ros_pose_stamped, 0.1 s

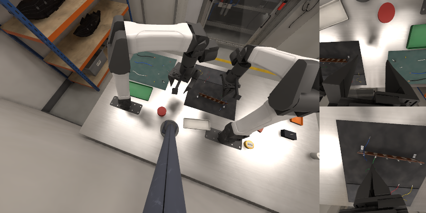R 287 -242 56, -11 -4 -99, -26 96 0, 0. L 197 25 136, 1 -1 -100, 25 97 -1, 75. Camera -107 18 617, 34 12 -93, 33 -94 0
right_pose: {position: {x: 0.2874, y: -0.2418, z: 0.0557}, orientation: {x: 0.133, y: -0.989, z: 0.010, w: 0.059}}
right_gripper: {position: 0.0000}
left_pose: {position: {x: 0.1969, y: 0.0250, z: 0.1363}, orientation: {x: 0.127, y: 0.992, z: -0.005, w: 0.007}}
left_gripper: {position: 0.0750}

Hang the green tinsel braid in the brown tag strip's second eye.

right_pose: {position: {x: 0.2798, y: -0.2399, z: 0.0563}, orientation: {x: 0.134, y: -0.989, z: 0.011, w: 0.059}}
left_pose: {position: {x: 0.1970, y: 0.0249, z: 0.1363}, orientation: {x: 0.127, y: 0.992, z: -0.006, w: 0.007}}
